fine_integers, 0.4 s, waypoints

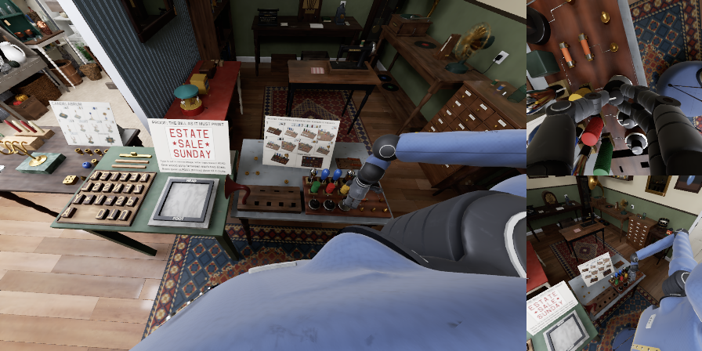R 360 -573 114, 5 -13 -99, -71 69 -12, 14, tips 0 -19 176, 15 19 178, -15 17 177. Base. Head -20 54. Camera 122 -35 890, 55 -19 -82, -34 -94 -1
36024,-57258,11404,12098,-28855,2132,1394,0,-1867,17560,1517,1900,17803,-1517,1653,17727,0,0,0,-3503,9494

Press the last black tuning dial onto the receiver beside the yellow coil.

35951,-57255,11025,12102,-28889,2127,0,0,255,16659,1517,-195,16902,-1517,-43,16930,-2,-15,-2,-3499,9490
